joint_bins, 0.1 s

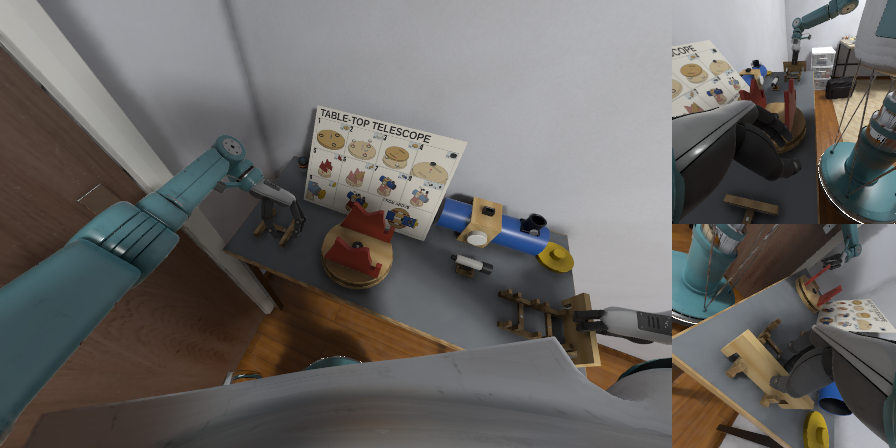R joints -42 44 46 78 102 -77 -116, 165 -585 76, 14 -9 -99, 50 87 -1, 7, tips 15 35 124, 24 57 125, 6 57 125. L joints 64 7 -53 33 94 -96 -60, 460 77 142, -58 0 -82, 0 100 0, 30, tips 15 -24 124, 24 -69 125, 6 -69 125. Torso joints 333. Base. Camera 130 -9 654, 55 -7 -83, -13 -99 0

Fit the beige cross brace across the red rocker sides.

125 128 131 131 128 127 130 0 128 128 128 128 128 128 128 128 128 128 128 128 128 128 128 128 81 128 128 128 128 128 128 128 128 128 128 128 128 128
